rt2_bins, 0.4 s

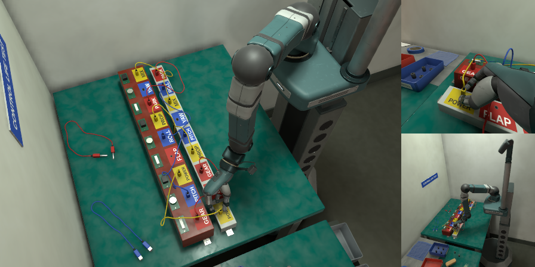R 448 315 56, 6 59 -80, 100 -2 6, 7, tips 15 30 124, 16 63 125, 6 43 71. Base. Camera 689 729 1226, -21 -51 -83, -92 38 0

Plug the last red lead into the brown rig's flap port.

0 128 127 129 128 128 128 216 128 128 127 128 128 128 128 127 130 128 128 128
